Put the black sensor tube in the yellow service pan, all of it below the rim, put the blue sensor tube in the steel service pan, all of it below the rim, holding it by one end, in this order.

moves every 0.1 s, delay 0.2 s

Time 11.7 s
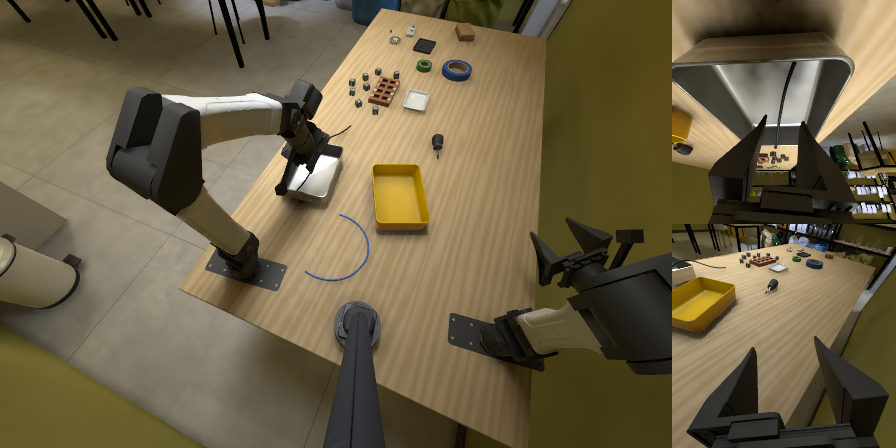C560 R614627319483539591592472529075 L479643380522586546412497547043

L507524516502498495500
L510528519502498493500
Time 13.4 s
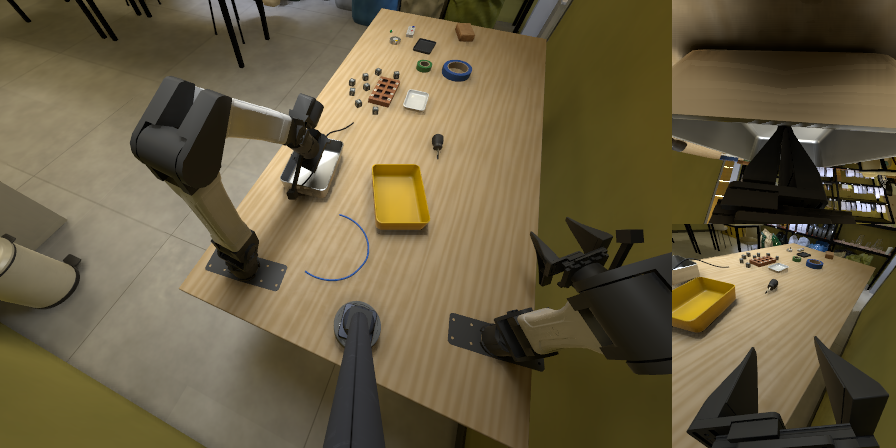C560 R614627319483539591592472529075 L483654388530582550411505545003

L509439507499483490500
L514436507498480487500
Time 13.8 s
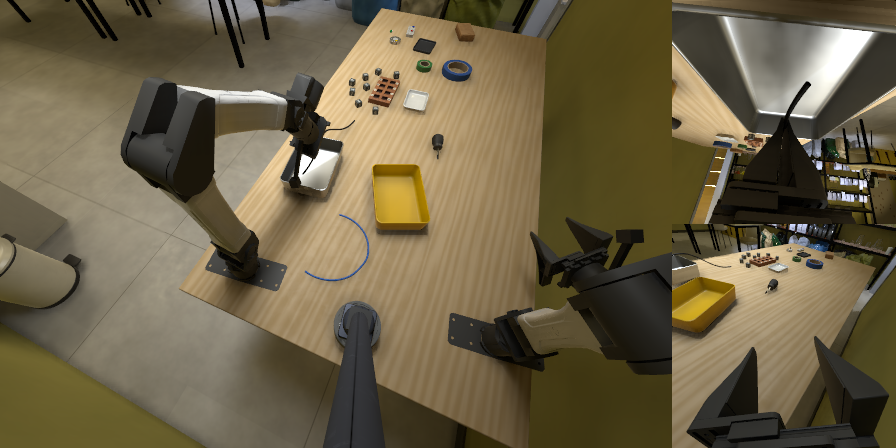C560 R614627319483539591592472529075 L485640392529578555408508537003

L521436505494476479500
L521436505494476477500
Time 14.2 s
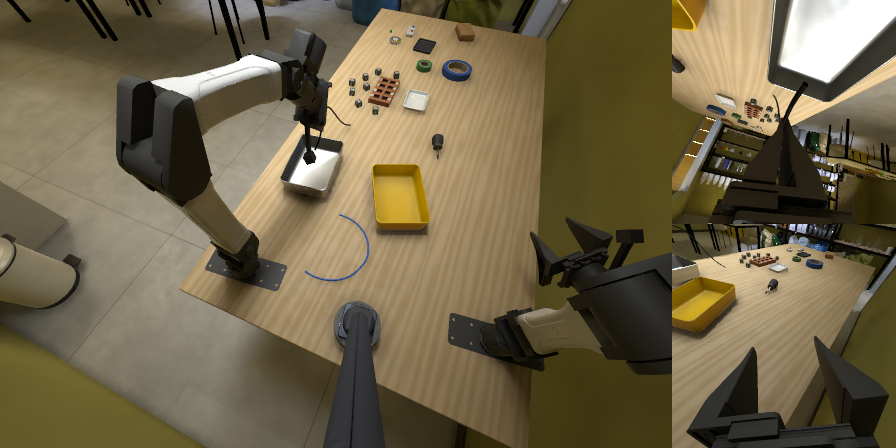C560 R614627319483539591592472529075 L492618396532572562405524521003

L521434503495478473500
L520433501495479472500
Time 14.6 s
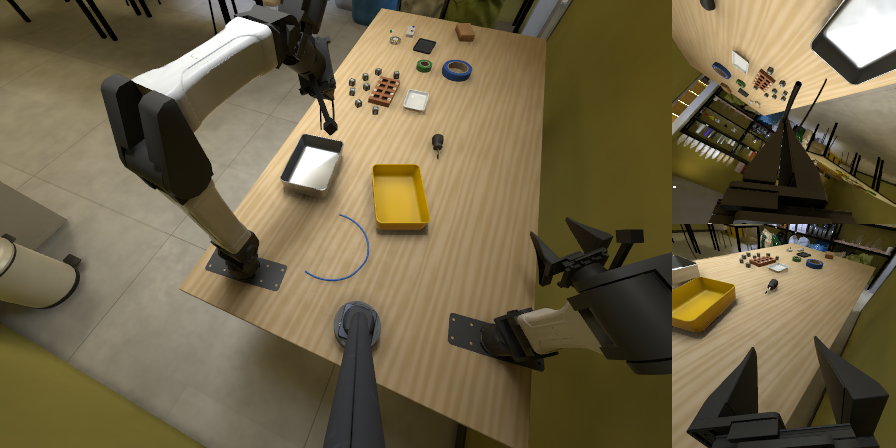C560 R614627319483539591592472529075 L499596400537563568412548504003

L531456467486493477500
L536475451481499482500
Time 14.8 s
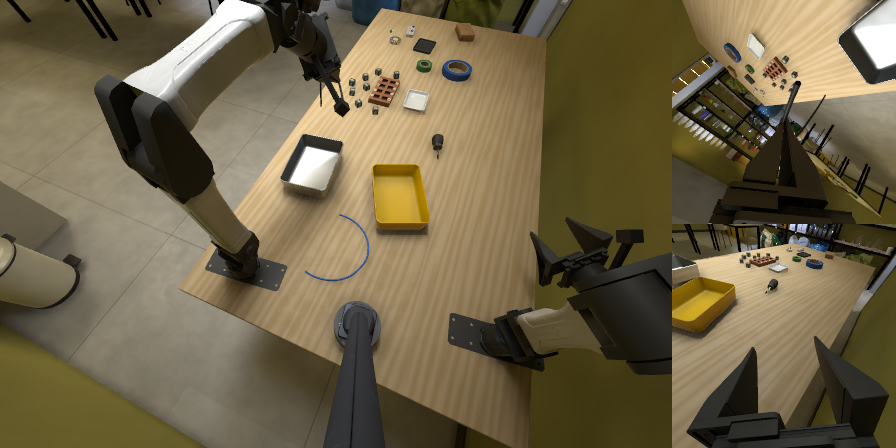C560 R614627319483539591592472529075 L502585400540558571419559497003

L538495437477505488500
L537506428475510493500
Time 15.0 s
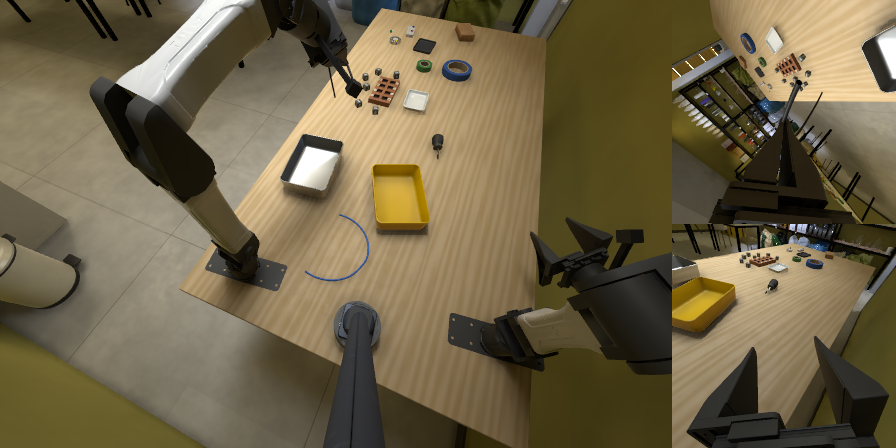C560 R614627319483539591592472529075 L507575398544553572428569493003

L534509425476513496500
L531508424478515498500
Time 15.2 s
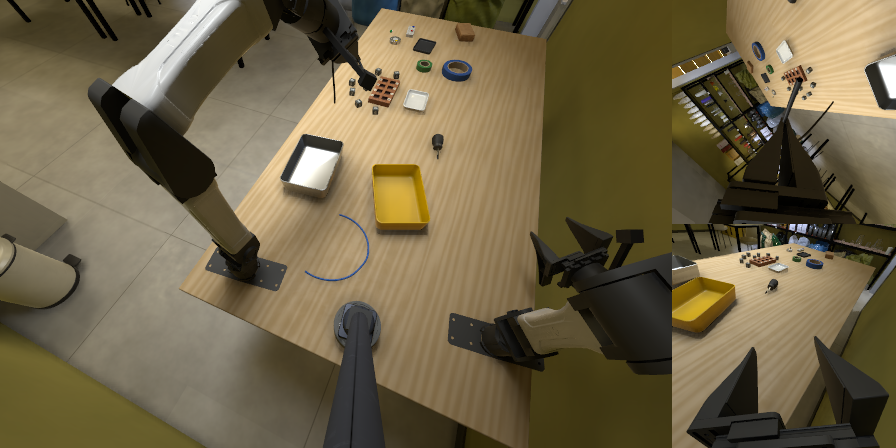C560 R614627319483539591592472529075 L513572390550555567433574489003

L529507424480515499500
L529505425482516499500
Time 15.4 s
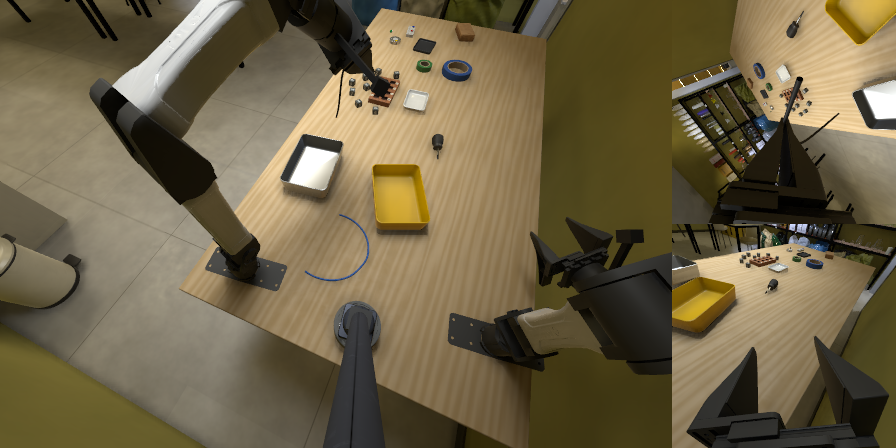C560 R614627319483539591592472529075 L519572380556560558435574486003

L528504426484516499500
L526503429485516499500
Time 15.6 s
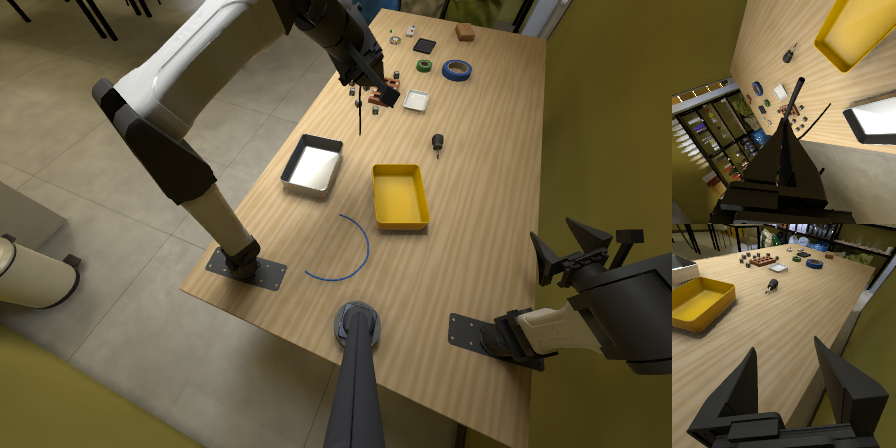C560 R614627319483539591592472529075 L524573369561564548434574485003

L524503434486515499500
L522502440487514499500
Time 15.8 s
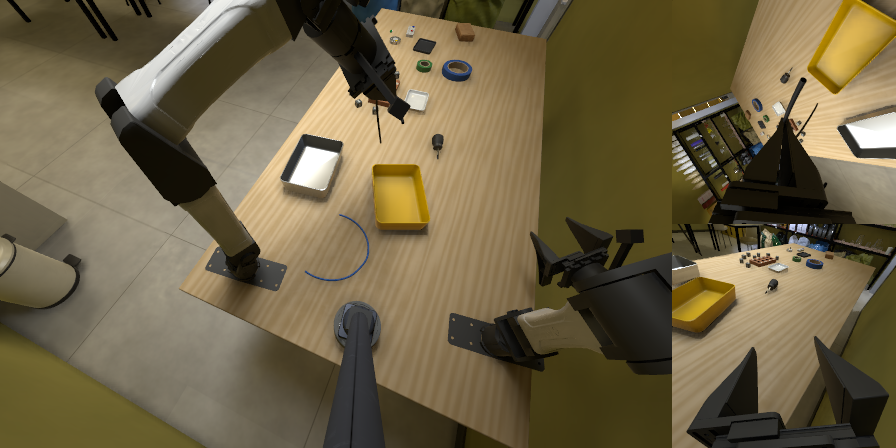C560 R614627319483539591592472529075 L529573358565567537433573486003

L520502448488512499500
L517502455490510499500
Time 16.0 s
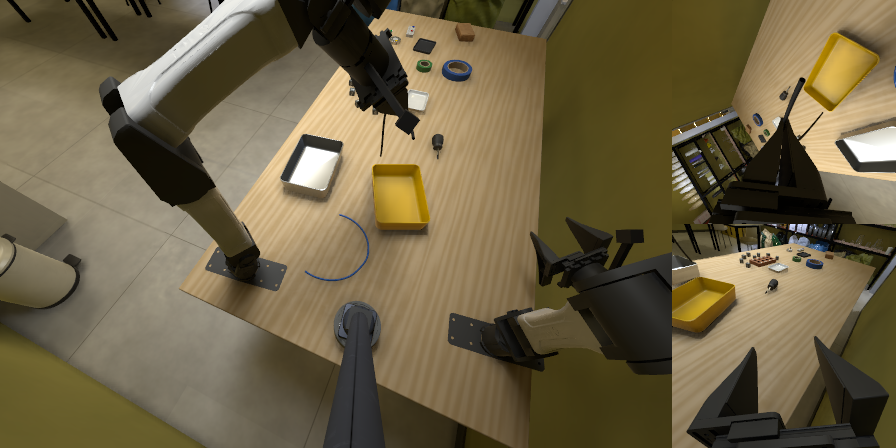C560 R614627319483539591592472529075 L533574348568568528432573488003

L513500464492508499500
L509500472493506500500
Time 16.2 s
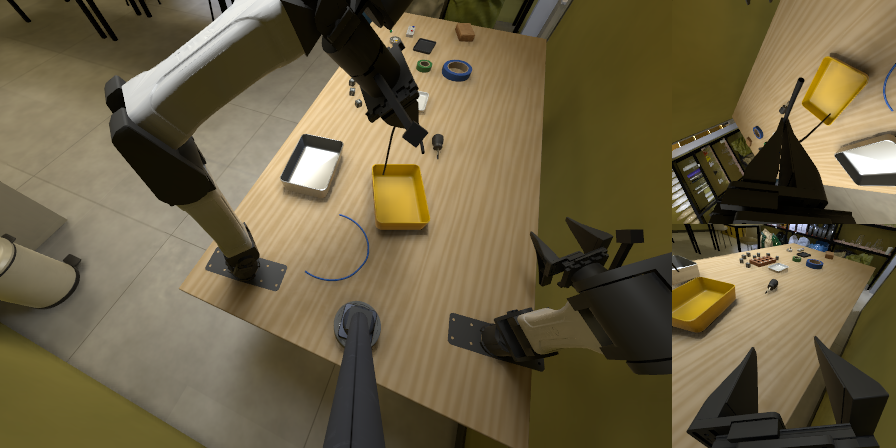C560 R614627319483539591592472529075 L536574339570569519432572489003

L506500482
hold
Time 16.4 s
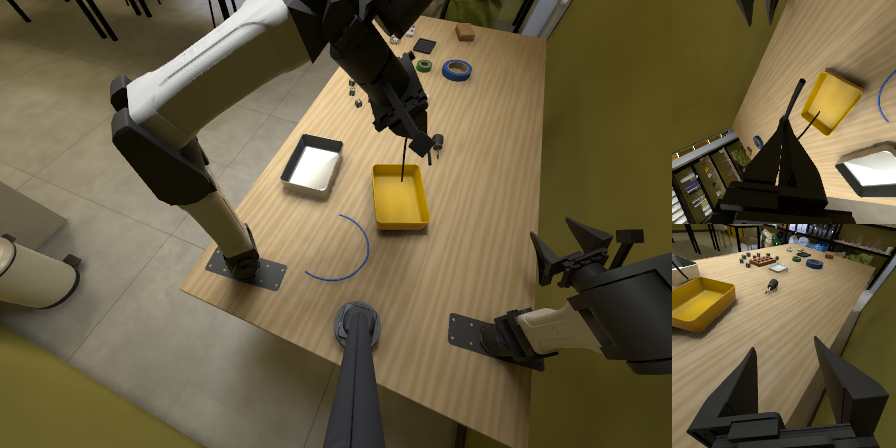C560 R614627319483539591592472529075 L538574333571569513432572490003

hold
hold
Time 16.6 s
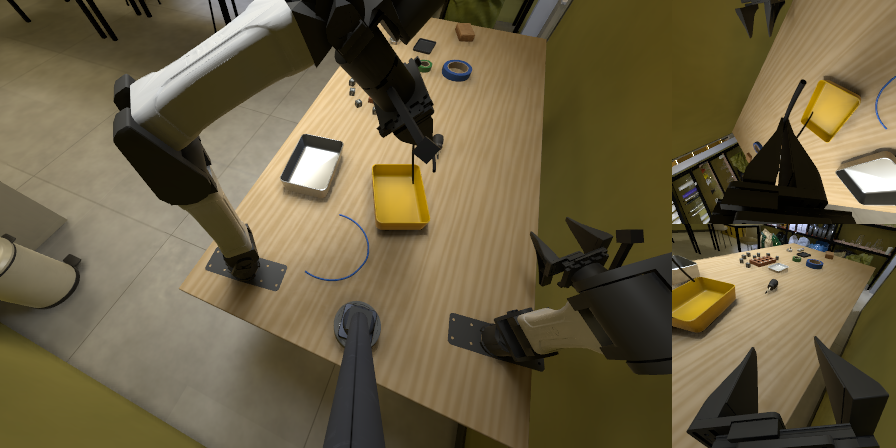C560 R614627319483539591592472529075 L540574330572569509432572491003

hold
hold
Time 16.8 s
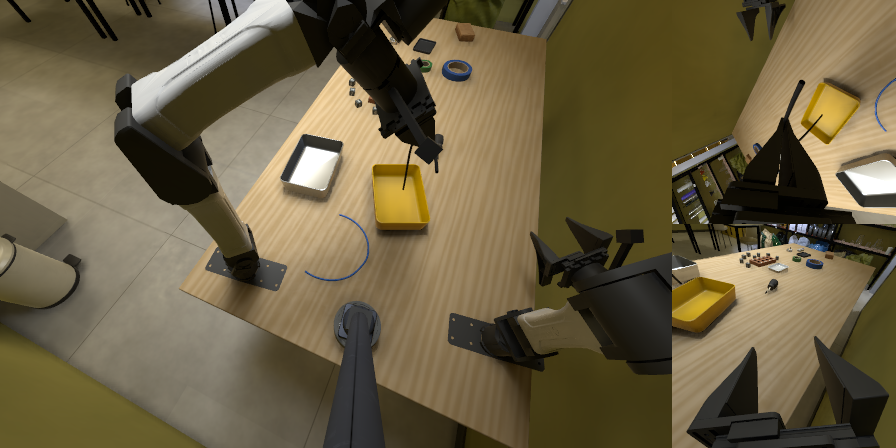C560 R614627319483539591592472529075 L540574329572569508432572490003

hold
hold
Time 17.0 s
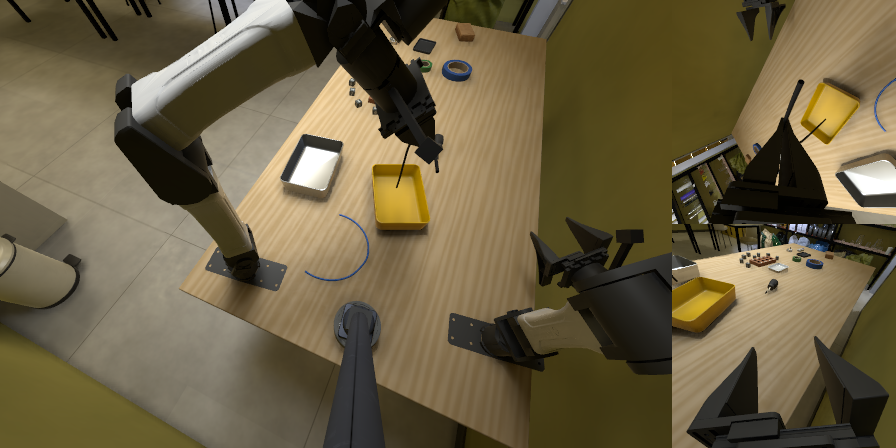C560 R614627319483539591592472529075 L540574329572569508432572490003

hold
hold
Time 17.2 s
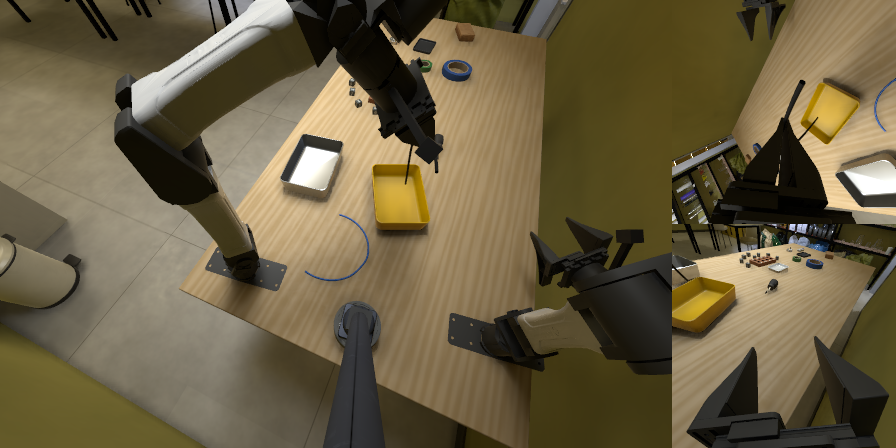C560 R614627319483539591592472529075 L540574329572569508432572490003

hold
hold
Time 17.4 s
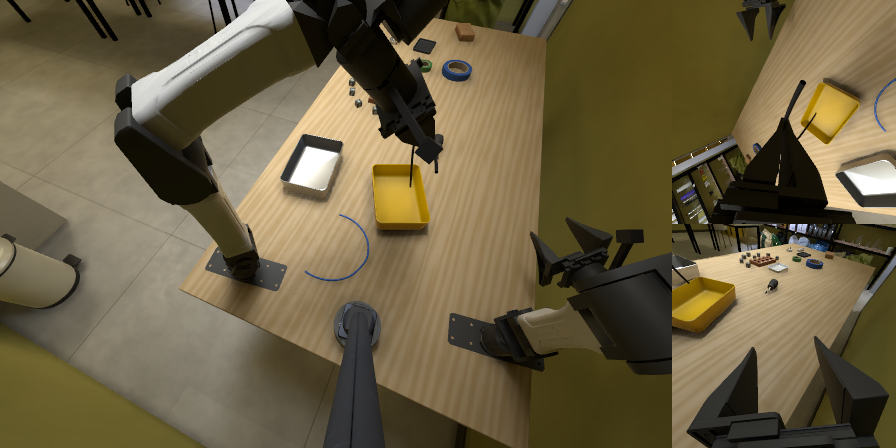C560 R614627319483539591592472529075 L540574329572569508432572490003

hold
hold
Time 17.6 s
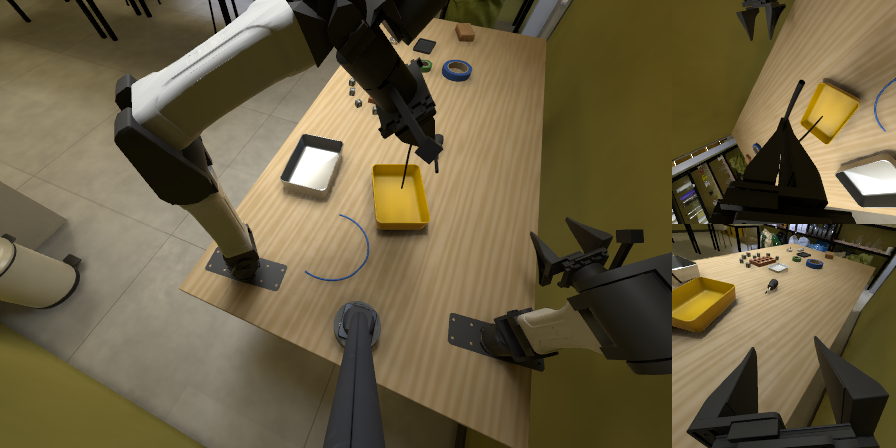C560 R614627319483539591592472529075 L540574329572569508432572490003

hold
hold
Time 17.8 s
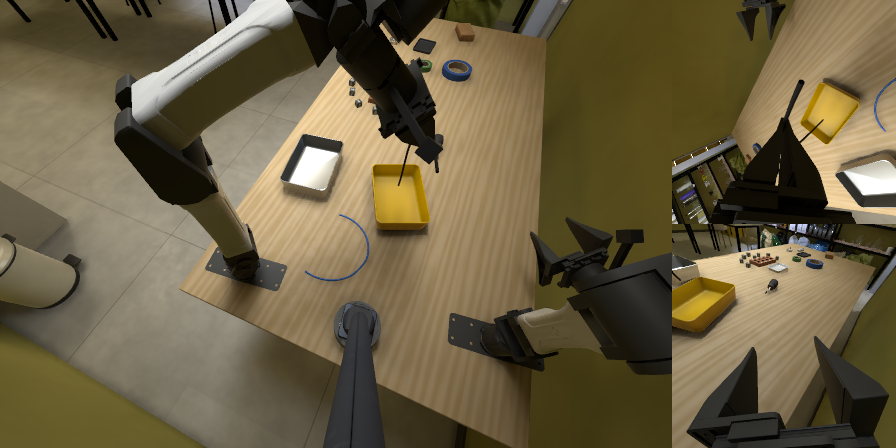C560 R614627319483539591592472529075 L540574329572569508432572490003

hold
hold
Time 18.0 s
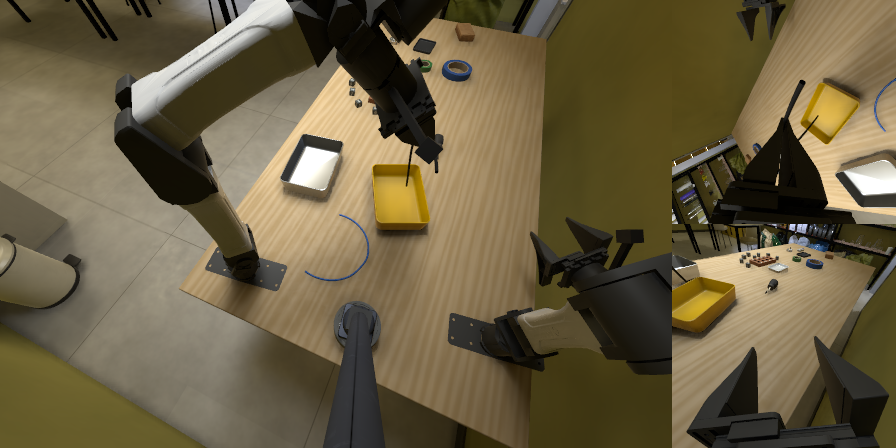C560 R614627319483539591592472529075 L540574329572569508432572490003

hold
hold
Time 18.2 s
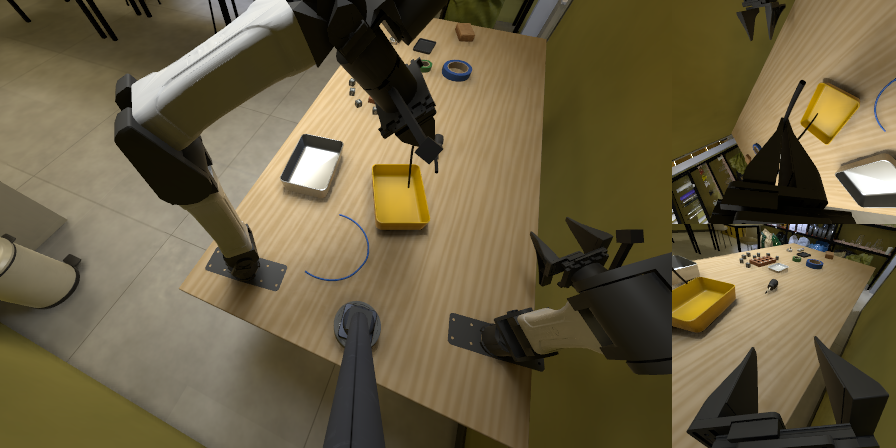C560 R614627319483539591592472529075 L540574329572569508432572490003

hold
hold
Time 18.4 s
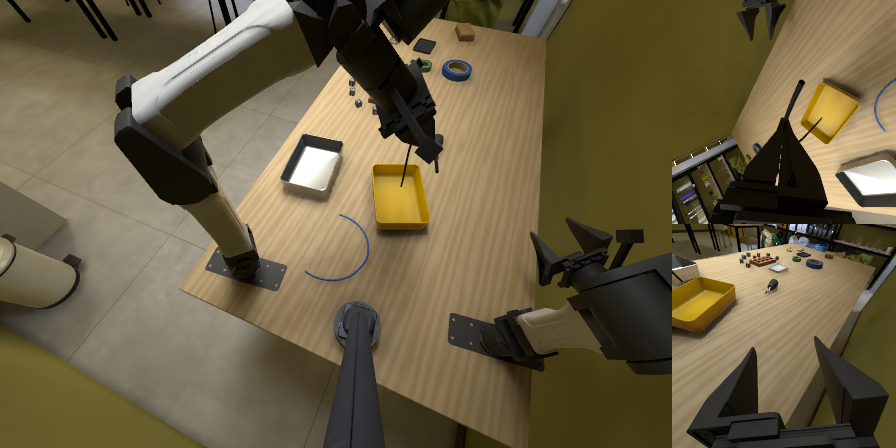C560 R614627319483539591592472529075 L540574329572569508432572490003

hold
hold
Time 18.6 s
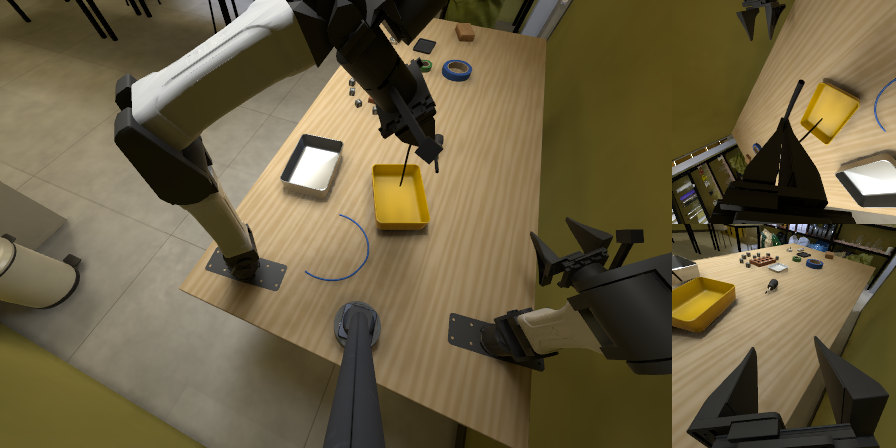C560 R614627319483539591592472529075 L540574329572569508432572490003

hold
L493512492498500503500
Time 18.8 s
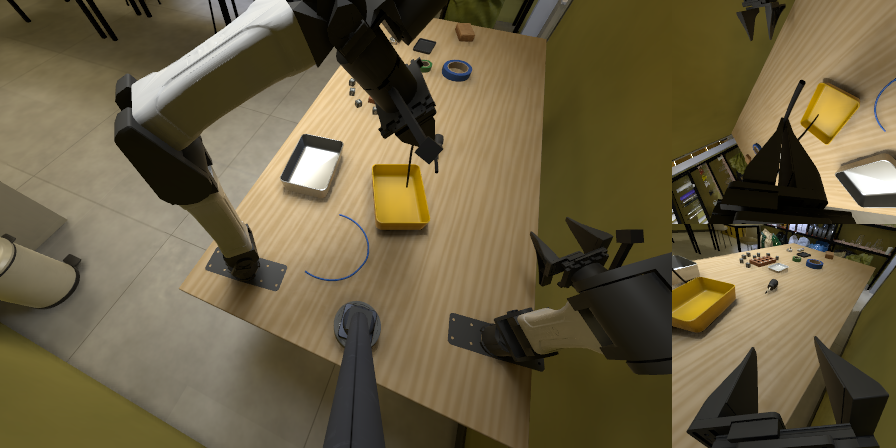C560 R614627319483539591592472529075 L540574329572569508432572490003

L487523486498500506500
L481538482498501509500
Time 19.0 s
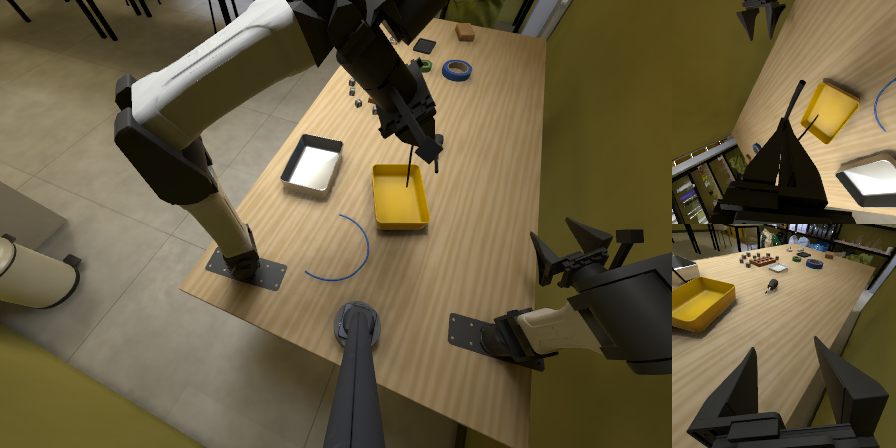C560 R614627319483539591592472529075 L540574329572569508432572490003

L480546483499501510500
L484554487499501510500
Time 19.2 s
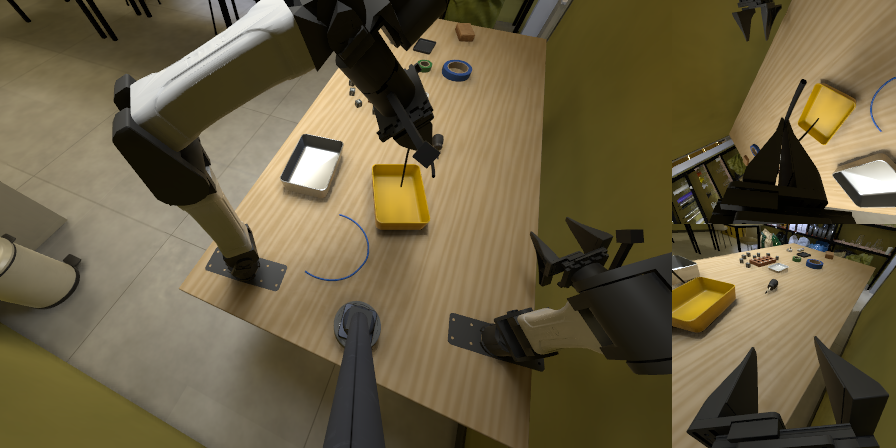C560 R614627319483539591592472529075 L538576327570571507429570490003

L490557494499502509500
L502551512501500504500
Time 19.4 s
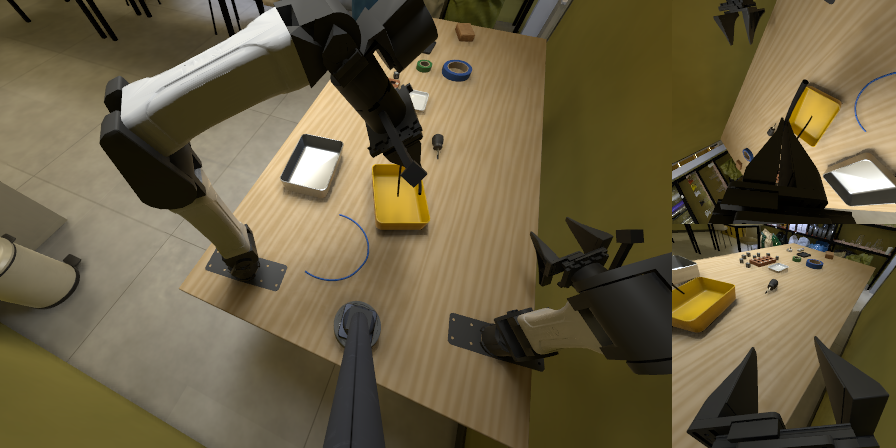C560 R614627319483539591592472529075 L535583324565576505425565490003

L514541531504498498500
L524532546506498492500
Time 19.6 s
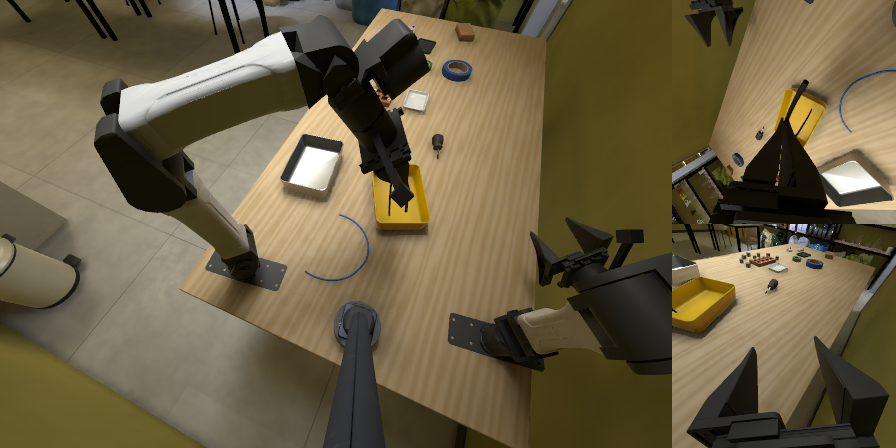C560 R614627319483539591592472529075 L531593321560580503420559489003

L532526554508498489500
L536522556508500487500
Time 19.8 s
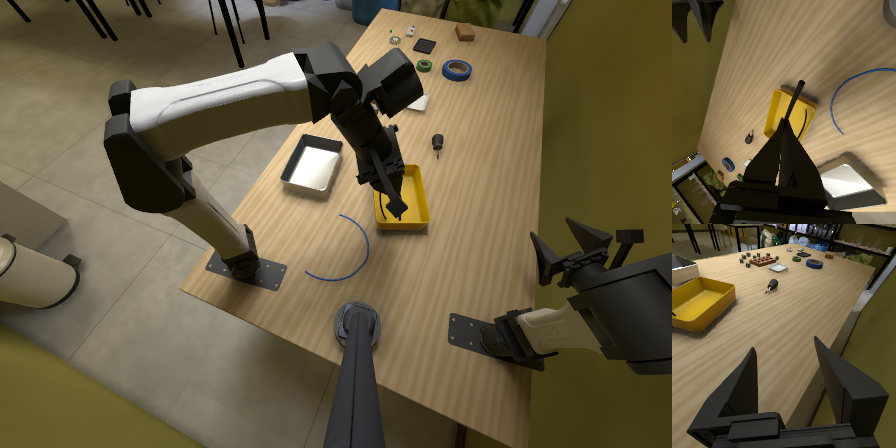C560 R614627319483539591592472529075 L531601324556583503418556488003

L537519557509501486500
L537519556509502486500
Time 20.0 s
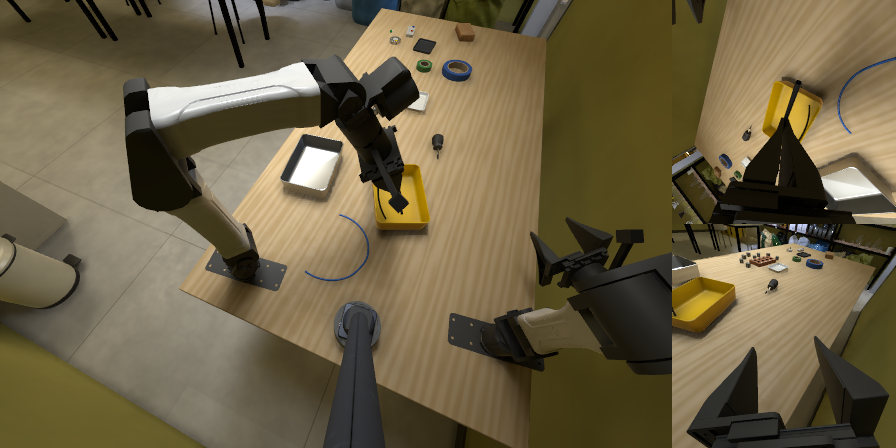C560 R614627319483539591592472529075 L534607331557582507419558486003

L536520553509502487500
L533524547507501490500
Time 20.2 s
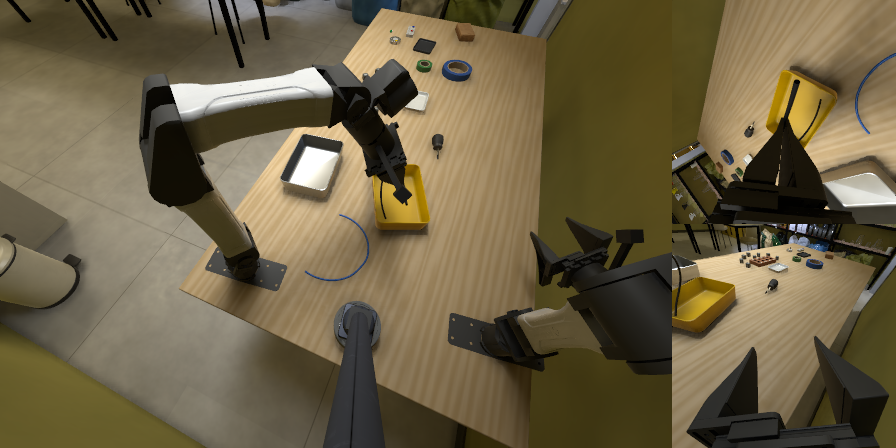C560 R614627319483539591592472529075 L538611340560579510422561487003

L530529539505500493500
L526536528503499497500
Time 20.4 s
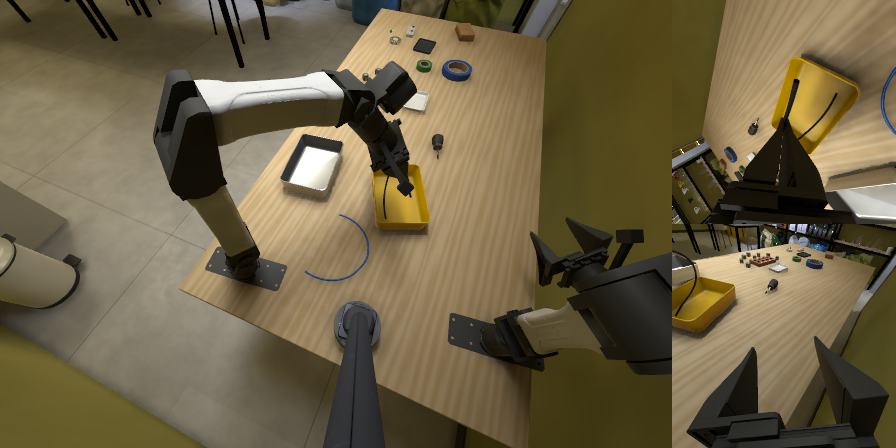C560 R614627319483539591592472529075 L542616348563576512424564488003

L522540518501498500500
L518542511501497503500
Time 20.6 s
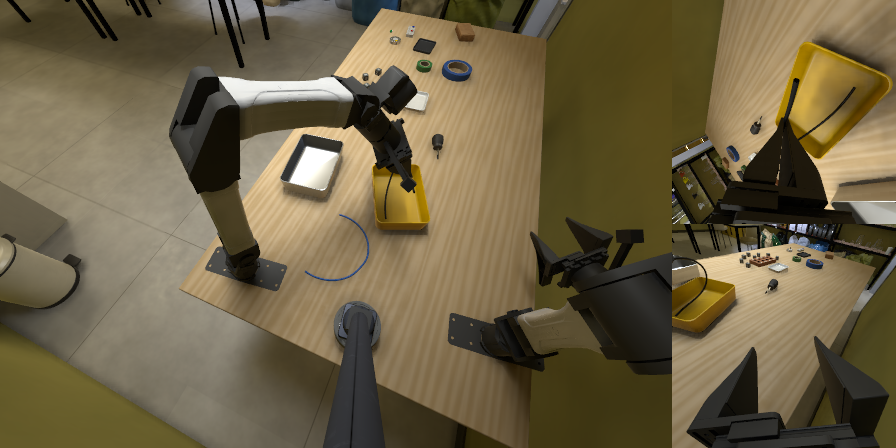C560 R614627319483539591592472529075 L546621354565575514426566489003

L514542508501495506500
L509540507503494509500
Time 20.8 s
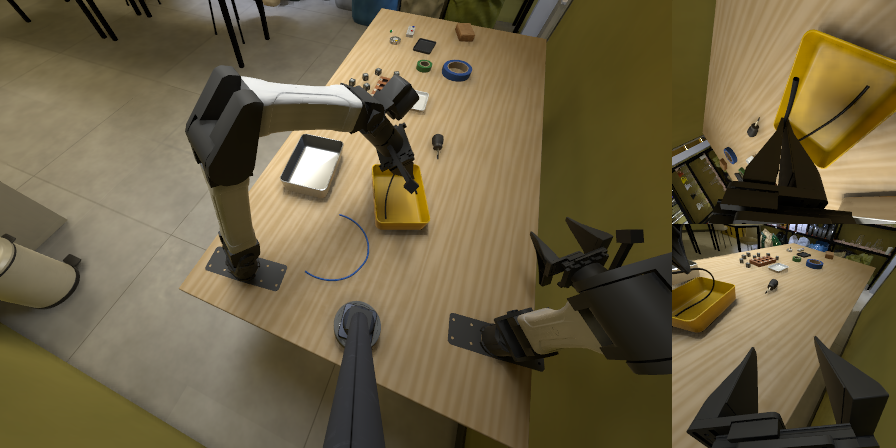C560 R614627319483539591592472529075 L549627357565575514426566488003

L504538508504493513500
L500536508506493515500
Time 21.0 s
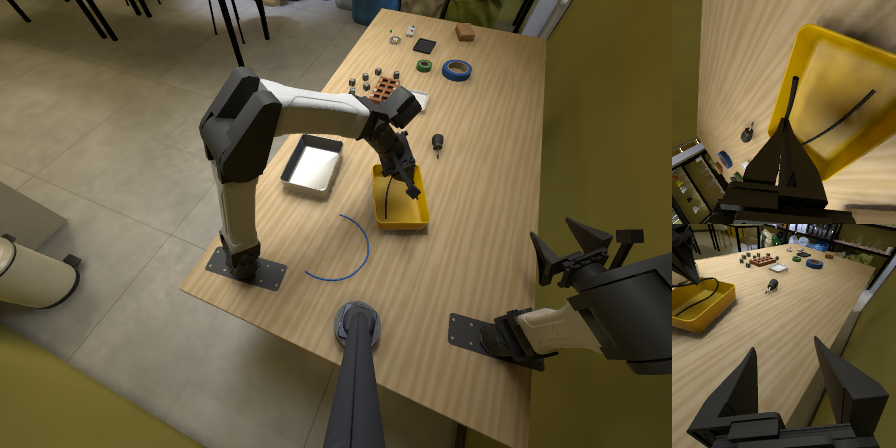C560 R614627319483539591592472529075 L551634358562577514424564488003

L497535509507494518500
L493536508507494520500
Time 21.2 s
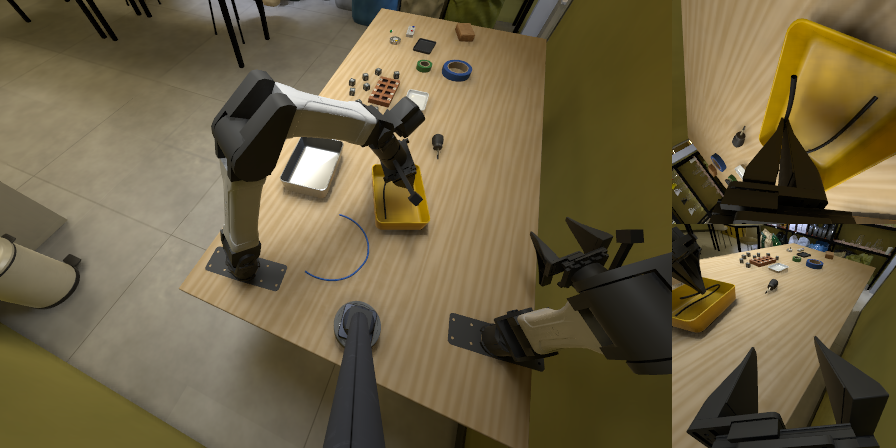C560 R614627319483539591592472529075 L552640358558580516421560487003

L491535508506494520500
L490527506505495516500
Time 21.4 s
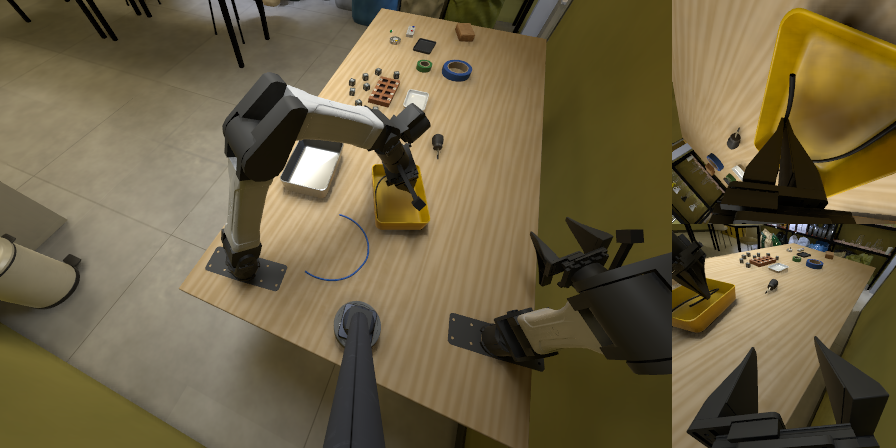C560 R614627319483539591592472529075 L553644359553583520418555487003

hold
L492509503
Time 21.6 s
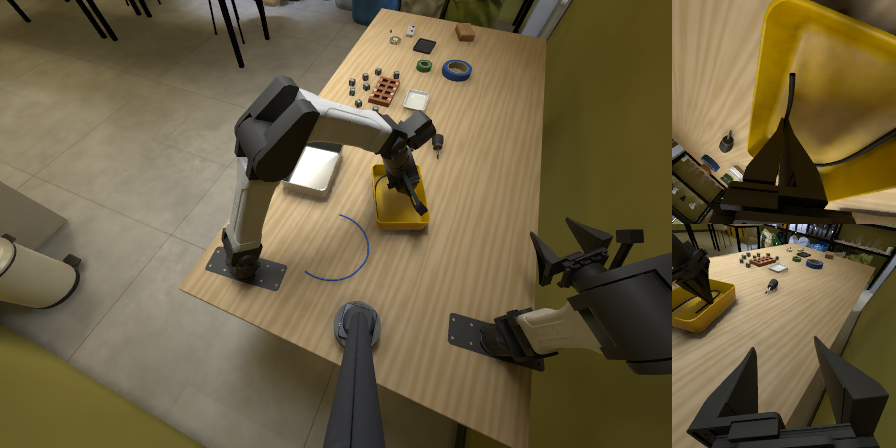C560 R614627319483539591592472529075 L554649359545586524414549487003

L495504502501498504500
hold
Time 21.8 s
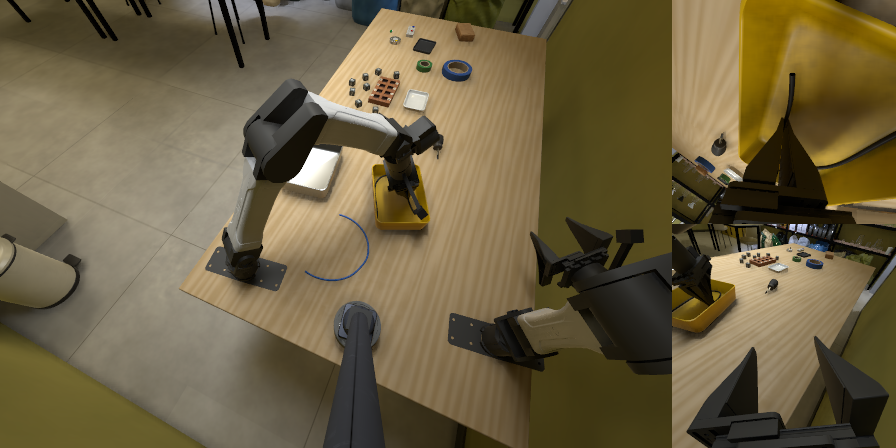C560 R614627319483539591592472529075 L552652360539588526411543486003

L497502501500499502519
hold
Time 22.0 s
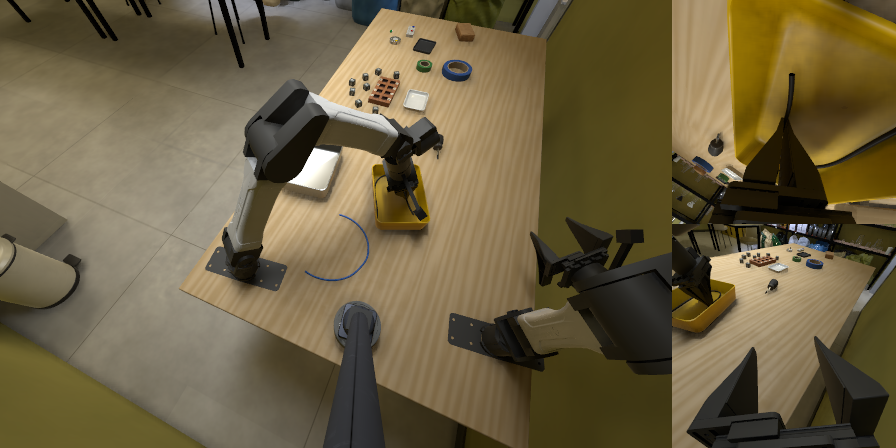C560 R614627319483539591592472529075 L552653360537589527410542486003

hold
hold
